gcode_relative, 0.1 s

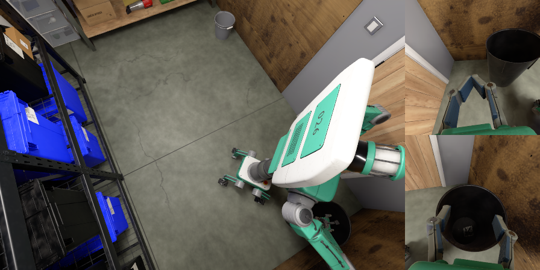R 539 -170 704, 75 33 -57, 40 -92 0, 81. L 482 242 732, 76 -34 -56, -41 -91 0, 0. Base. Camera -451 -405 2130, -10 28 -96, 90 44 4

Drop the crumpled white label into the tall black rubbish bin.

T1 G91 G1 X-9.4 Y-6.4 Z11.7
T2 G91 G1 X-0.1 Y-0.4 Z0.2
